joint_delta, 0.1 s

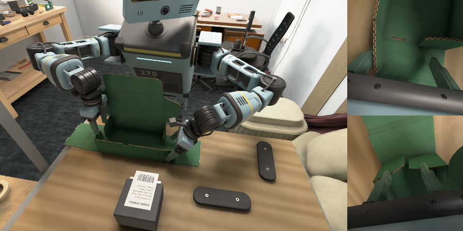R joints 127 33 -92 103 -84 91 -21, 499 -132 101, 1 0 -100, -100 -1 -1, 56. L joints 115 54 -90 106 108 -60 -42, 504 162 54, 2 -55 -83, -100 -2 -1, 98. Torso joints 373. Base. Camera 954 248 627, -74 -13 -66, -20 98 3

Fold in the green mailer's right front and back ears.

R489501491504493492501502 L503463490532454517579499 B500500500
